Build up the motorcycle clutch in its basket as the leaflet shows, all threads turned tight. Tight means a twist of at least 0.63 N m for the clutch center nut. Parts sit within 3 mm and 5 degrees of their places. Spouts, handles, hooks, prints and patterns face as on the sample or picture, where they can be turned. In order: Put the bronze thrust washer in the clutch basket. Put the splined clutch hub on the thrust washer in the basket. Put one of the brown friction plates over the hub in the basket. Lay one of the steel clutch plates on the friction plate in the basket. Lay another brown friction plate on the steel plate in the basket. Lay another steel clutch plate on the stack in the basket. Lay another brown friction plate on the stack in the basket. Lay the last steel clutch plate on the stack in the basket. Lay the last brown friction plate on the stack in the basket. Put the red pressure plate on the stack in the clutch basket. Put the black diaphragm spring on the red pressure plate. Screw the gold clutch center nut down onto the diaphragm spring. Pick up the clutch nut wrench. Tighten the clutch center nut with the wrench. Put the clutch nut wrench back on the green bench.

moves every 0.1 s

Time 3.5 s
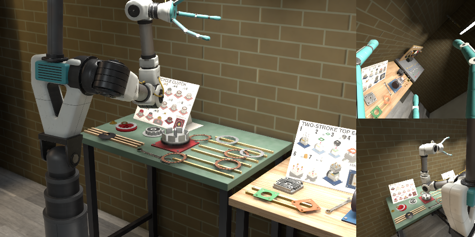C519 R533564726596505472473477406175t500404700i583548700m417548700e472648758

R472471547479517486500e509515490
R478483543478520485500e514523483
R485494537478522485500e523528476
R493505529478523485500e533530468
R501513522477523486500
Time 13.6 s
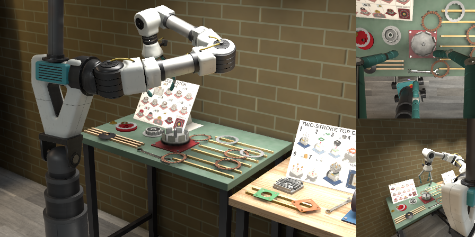C519 R481643765513598517538510408085t500452700i542524700m457525700e538594699

Rt500512500i490494500m510494500
Rt500512500i490494500m510494500
Rt500512500i489494500m511494500
Rt500513500i489494500m511494500
Rt500506500i495497500m510494500
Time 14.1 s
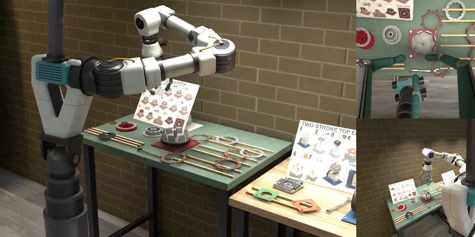C519 R481643765513598516538510408046t500472700i526515700m474515700e538594699

Rt500505500i495497500m505497500
Rt500506498i493496498m506496498
Rt500501500i499499500m501500500
Rt500499500i499500500
Rt500498501i501501501
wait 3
R498497500501500500500t500499500i501500500m499500500
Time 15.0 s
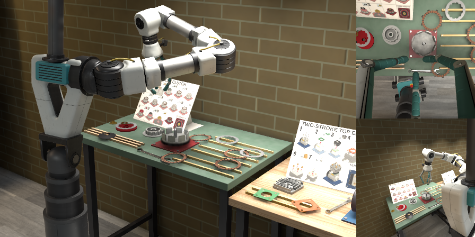C519 R481643765513598516538510408038t500475700i522513700m478513700e538594699

R496495502504499501500
R492492508508499503500
R487491517512499504500
R478492531515499505500
R470495545516499505500
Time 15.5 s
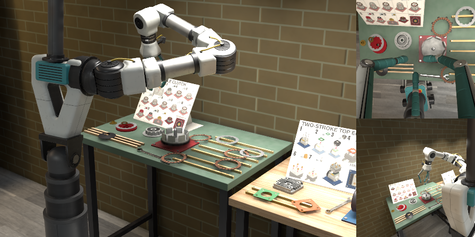C519 R476640772508595530538525411039t500474700i522513700m478513700e538595698

R461505559514499504500
R456518567511499503500e482509552
R453536572e475514562
R452550574504500501500e469520565
R452563575500500500500
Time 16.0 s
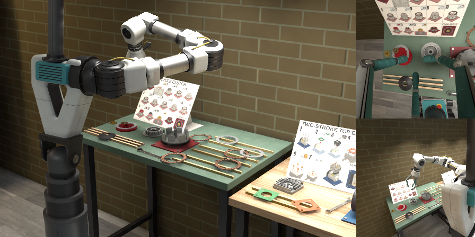C519 R458652802504591541538536415039t500474700i522513700m478513700e529598721

R453572575497500500500
R455577574490500501500
R458578570483501502500
R465572560477501502500
R472564548475500503500
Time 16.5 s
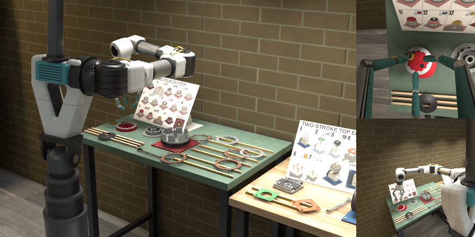C519 R440684830503598520537517409039t500474700i522513700m478513700e504613750

R482548532478500503500
R490534518483500503500
R496519507490500502500
hold
hold
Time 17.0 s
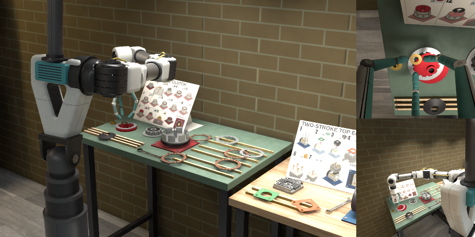C519 R436696835500600500537500407039t500474700i522513700m478513700e486620760

hold
R499499500
hold
R499501500
R499505500
R499511500500500499500
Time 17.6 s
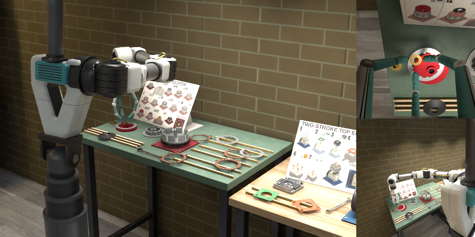C519 R437697835500600500537500407039t500474700i522513700m478513700e486621760

R499515500
R499515500
R499512500
R499508500
hold
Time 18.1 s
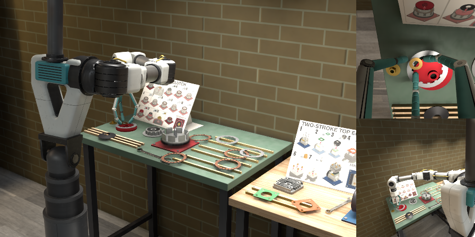C519 R437702835500600500537500407039t500474700i522513700m478513700e485623760

hold
hold
Rt500505500i495498500m504497500
hold
Rt500505500i495498500m504497500
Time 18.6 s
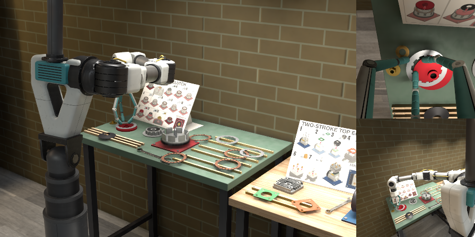C519 R437702835500600500537500407031t500478700i518511700m481511699e485624761

Rt500505500i496497500m505498500
Rt500505500i496497500
Rt500505500i496497500m504498500
Rt500505500i496498500m504498500
Rt500505500i500501500m504498500
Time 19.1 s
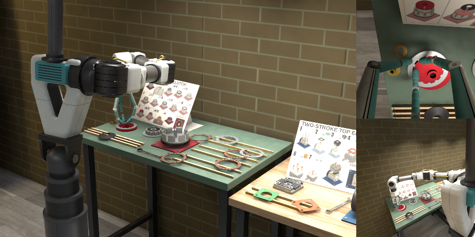C519 R437702835500600500537500407017t500486700i513508699m487508699e485624760

Rt500506500m504498500
Rt500506500i502501500m504498500
Rt500506500m504498500
Rt500506500m504498500
Rt500500499m504497500
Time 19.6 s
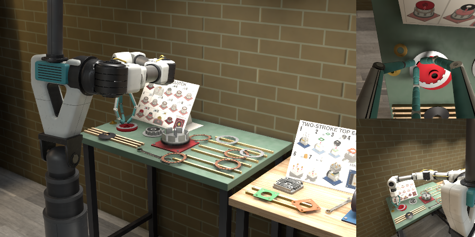C519 R437702835500600500537500407012t500492700i515509700m491507700e485623760

Rm504496500
Rt500503499m501498499
Rt500508498i494496498m505496497
R499500499t500513496i488493496m509493495
hold
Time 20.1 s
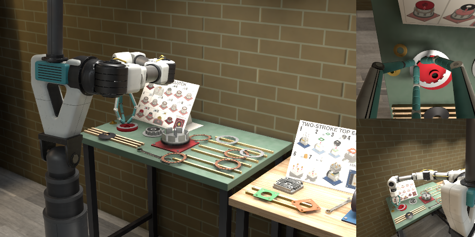C519 R437702835500600500537500407012t500492700i516510700m493506699e485624760

hold
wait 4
R499498500
R499497500
R499495500t500510497i490494497m508493497
R499492499t500509497i492494497m506494497
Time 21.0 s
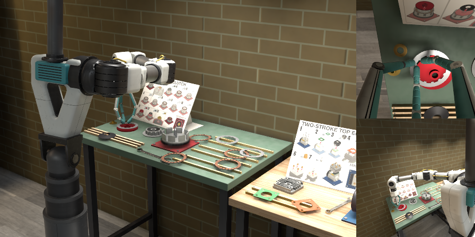C519 R437702835500600500537500407012t500492700i516510700m493507700e485623760

R499487499
R499485499
R499484499
R499487499t500509497i490493496m507493496
Rt500510497i489493496m508492496
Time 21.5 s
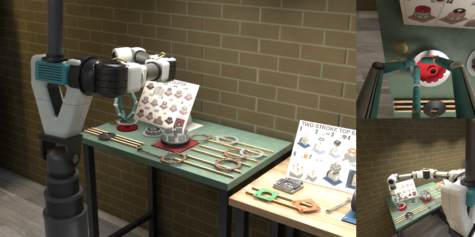C519 R437696835500600500537500407012t500492700i516510700m493507699e486621760

Ri488492496m509492496
hold
Rt500511496
hold
hold
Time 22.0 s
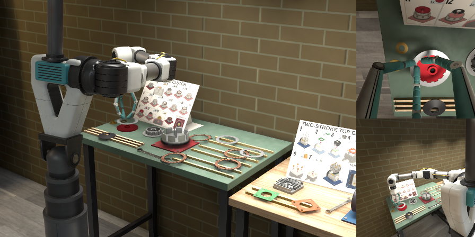C519 R437696835500600500537500407012t500493700i516511700m493507700e486620761

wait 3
R499499499
hold
hold
Rt500508497i490493496m507492496
Rt500499498i496496497m499497498
Rt500487500i503500499m489503500
Rt500482500i507503500m485506500
hold
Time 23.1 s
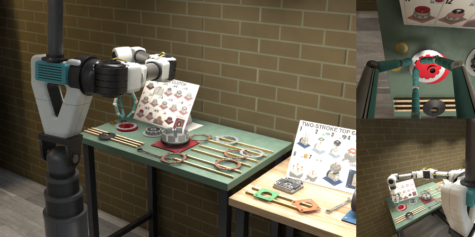C519 R437696835500600500537500407026t500481699i518510699m484509699e486620760

hold
hold
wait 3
R497496500
R495493501501500500500
R490488504502500501500
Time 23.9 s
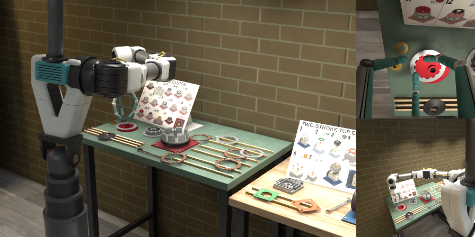C519 R436695835500600500537500407039t500474699i522513700m478513699e485620761

R484487506503500502500
R478489509504500503500
R474494510504500504500
R476499510504500504500
R481502507503500503500
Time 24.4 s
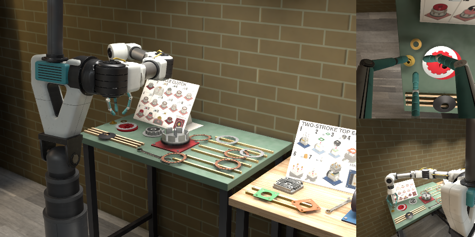C519 R428692839496600505537506407039t500474699i522513700m478513699e482619762

R488503505
hold
hold
hold
hold
R498501503497500497500
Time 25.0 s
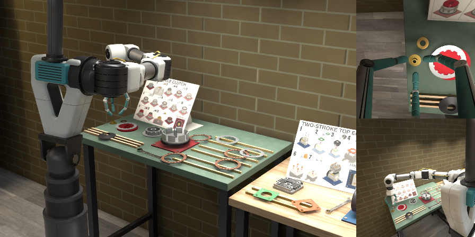C519 R425693841494600507536508407039t500474699i522513700m478513699e481620763

R497502506494500495500
R496506505494500494500
R497509503
R499509500
R499507499500500500500
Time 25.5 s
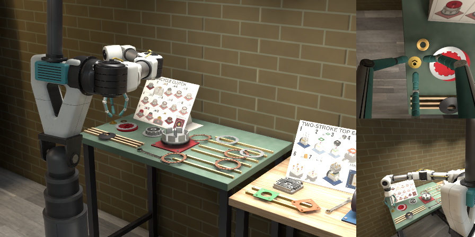C519 R425696842500600501537501407039t500474699i522513700m478513699e472620766

R499504499
hold
hold
Rt500502500i497499500m502499500
Rt500505500i495497500m504498500
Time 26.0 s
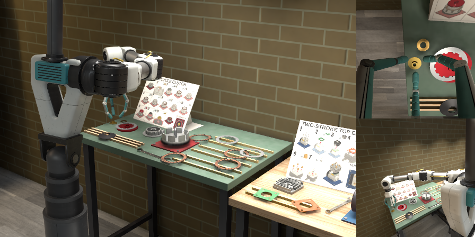C519 R425697842500600501537501407037t500475699i521512700m479512699e472620766

hold
Rt500505500i496497500m504498500
Rt500505500i496497500m504498500
Ri495497500m504498500
Rt500505500i495498500m504498500
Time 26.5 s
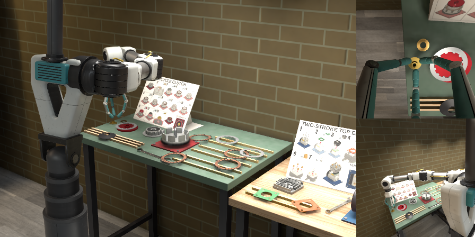C519 R425697842500600501537501407021t500483699i514508700m485509699e472620765

Rt500504500i495498500m504498500
Rt500505500i495498500m503498500
Rt500505500i496497500m503497500
Rt500504500i496497500m503498500
Rt500505500i496497500m504498500
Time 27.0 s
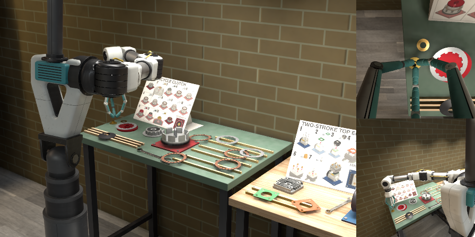C519 R425697842500600501537501407006t500491699i507504700m490506699e472620765

Rt500504500i495497500m504498500
Rt500505500i496498500m504498500
Rt500505500m504498500
Rt500504500m504498500
Rm504497500
Rt500506498i492495497m506496498
Rt500507497i492494496m506496497
R499498499i492495497
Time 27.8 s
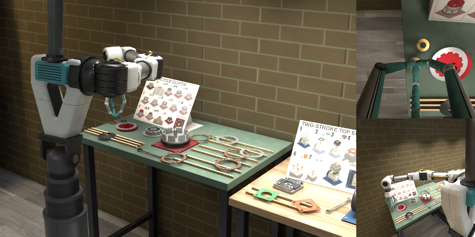C519 R425697842500600501537501407000t500495700i504503700m494504700e472620766

R499497499m506496497
R499495500t500506498
R499493500
R499489500
R499486499
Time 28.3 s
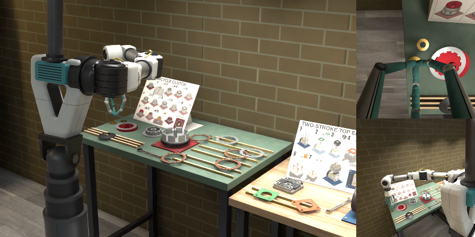C519 R425695842500600501537501407000t500496700i504504701m494504700e472619766

R499485499
R498486499t500505498
R498490499
hold
hold
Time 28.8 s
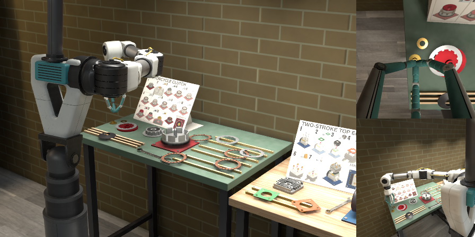C519 R425690842500600501537501407000t500495700i504503701m494503700e473617766

Ri493496497
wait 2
R500498500t500505498
R501496500500499500500i494496497
R504495502500495500500t500498499i500500498m500500499
R508496504500490500500t500486499i511506499m491505499
R514501507500484499500t500479500i518510500m484509500
R518507509500480499500t500482500
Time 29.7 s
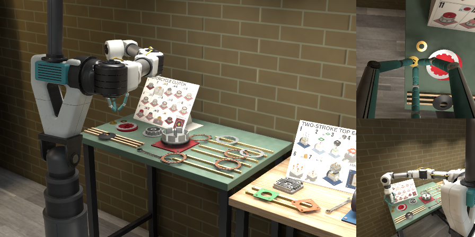C519 R428689843500600501545501411021t500482699i514509700m487508699e473616766

R519514509499479499500
R517518507499481500500t500498500m497502500
R511517505500487500500
R507514503501492500500
Rt500501500i500499499
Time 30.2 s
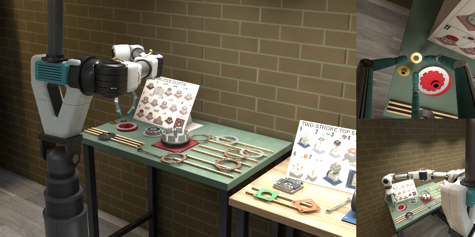C519 R434696847500600500565500424040t500473699i522514700m478513700e473619766

hold
hold
hold
R498504499
R498510499
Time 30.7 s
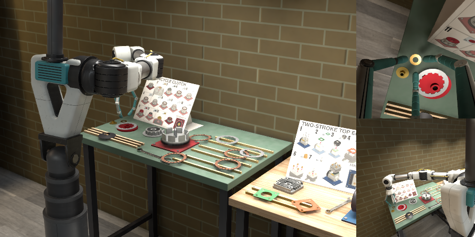C519 R435698847500600500566500425039t500474699i522513699m478513700e473619765

R498515499
R499517500
R499514500
R499510499499500499500
R499505499
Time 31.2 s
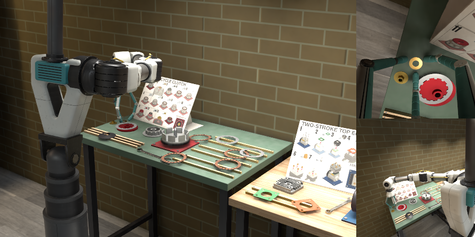C519 R434704847500600500566500425039t500474699i522513699m478513699e471623765

hold
R499501499500500500500
hold
Rt500504500i496498500m504497500
hold
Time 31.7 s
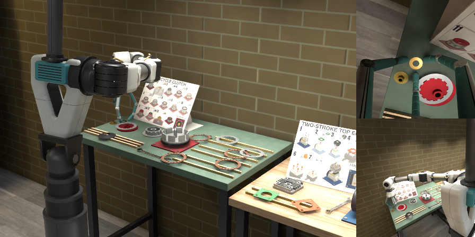C519 R434704847500600499566500425035t500476699i521512699m479512699e471623766

Rt500504500
Rt500504500i496498500m504498500
Rt500504500m504498500
Rt500504500i497498500m504498500
Rt500504500i497498500m504498500
Rt500504500i497498500m503498500
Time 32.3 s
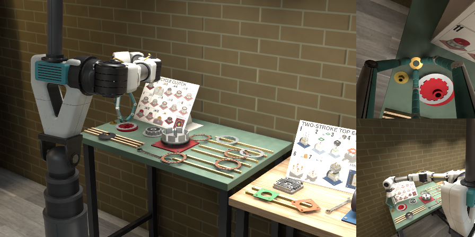C519 R434704847500600500566500425023t500482699i516509699m485509699e471623766

Rt500504500i497498500m503498500
Rt500504500i497498500m503498500
Rt500504500i496498500m504498500
Rt500499500i500501500m500500501
Rt500504498i495497498m505497498
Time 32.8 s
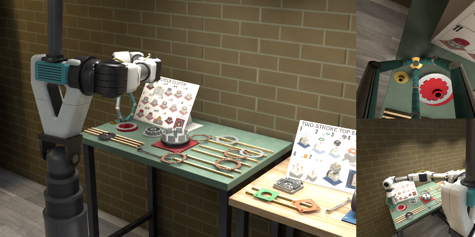C519 R434704847500600500566500425018t500486699i514508699m487508700e471623766

Rt500508497i490494496m510494496
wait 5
R500500499
R500498499
R500496499
R499492499
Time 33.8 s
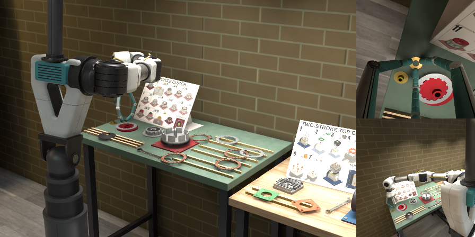C519 R434704847500600499566499425018t500486699i514508699m487508699e471623766

R499487499
R499484499
R499484499
R499488500
hold
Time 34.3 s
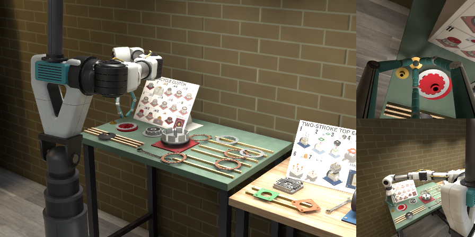C519 R434698847500600500566500425018t500486699i514508699m487508699e472620766

hold
R499498499
hold
hold
R500495497503500499500
R502490494507500499500
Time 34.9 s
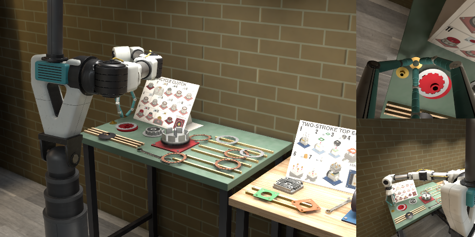C519 R434698847500600500566500425018t500486699i514508699m487508699e472619766

R508481486513501498500
R515474477518501497500
R523469464522502497500
R531467453523502497500
R538470443521503498500
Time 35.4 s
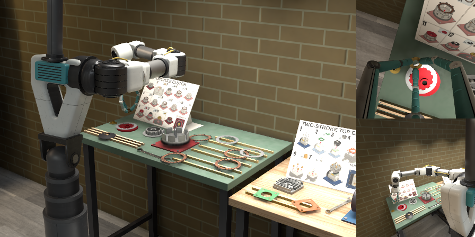C519 R442688838505596526565517426018t500486699i514508699m487508699e499614754

R543473436518503499500
R547481433513503500500
R549488433507503501500
R549495434502504501500
R550498435499504502500
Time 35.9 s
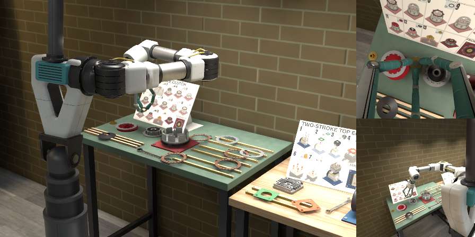C519 R461680815506590544562531428018t500486699i514508699m487508699e527611725

R550499436497504502500
R551499436494504502500
R550500438489504503500
R549501441483504504500e515495440
R544501449478504504500
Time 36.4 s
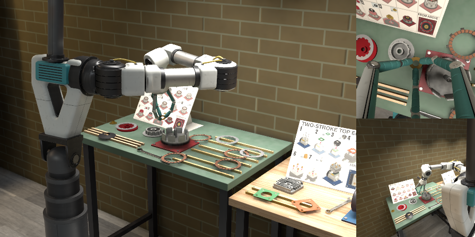C519 R485680785505594534555526421018t500486699i514508699m487508699e540611694

R538501458475503504500
R528503470476502504500
R519505481479501504500
R509505490485501502500
R503505495491500501500
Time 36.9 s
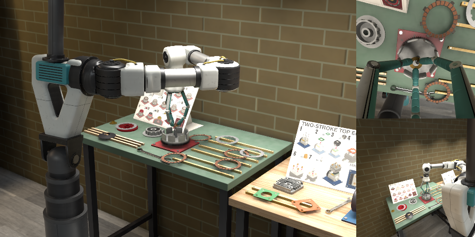C519 R497682771500600503552503415018t500486699i514508699m487508699e540610691

R500503498
hold
R499500500
hold
hold
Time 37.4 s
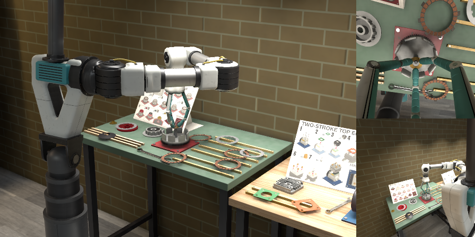C519 R498684770500600500552500415018t500486699i514508699m487508699e540610692

hold
R499501499500501499500
R499505499
R499508499
R499510499
R499511500
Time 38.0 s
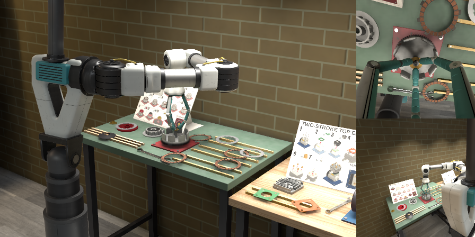C519 R498687770500600500552500414018t500486699i514508699m487508699e540611693

R499512500
R499512500
R499513499
R499512499
R499512499
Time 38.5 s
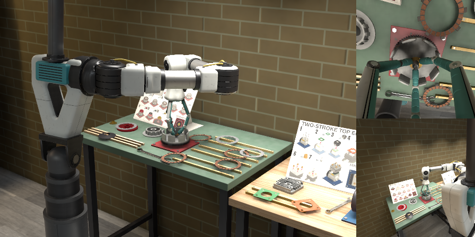C519 R498692770500600500552500414018t500486699i514508699m487507699e540613693

R499510500
R499508500t500508498
Rt500504499i494497498m506497498
Rt500497500i501501500m499501499
Rt500492500i506503500m494504500
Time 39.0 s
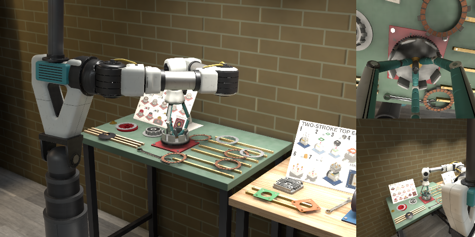C519 R498695770500600500552500414019t500485699i514508699m487507699e540615693

Rt500491501i507504501m493505501
Rt500493501m494504501
Rt500498500m498501500
hold
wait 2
R498492499
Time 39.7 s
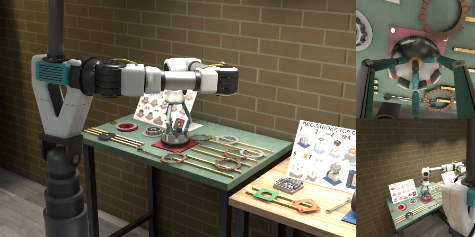C519 R498695770500600500552500414034t500477699i520511700m480511699e540615693

R498484499
R498473500e502488495
R498467500502500500500t500497500i502502500m497502500e501485495
R496468502506500498500t500492500i507504500m492504500
R492474505511500496500t500487500i512507500m488507500
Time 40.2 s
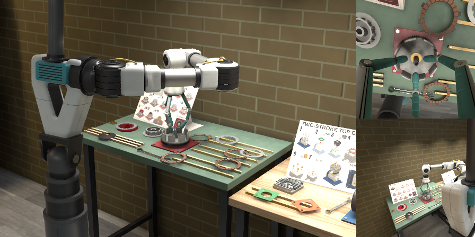C519 R497684771501600504552503414045t500471699i525514700m475514699e540610692

R484483515515500494500t500484500i515508500m486508500
R476491527516499494500t500484500i514508499m486508500
R466500542513499496500t500490500
R460509552
R457516558501499500500i501501500
